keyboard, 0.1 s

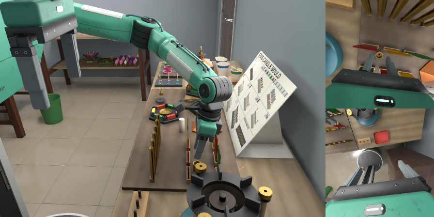R -164 142 374, 0 100 0, -7 0 -100, 110. L 92 486 662, -20 98 1, 8 0 100, 38. Base. Camera 575, -2 45 89, 100 3 0

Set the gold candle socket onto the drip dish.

L> f6
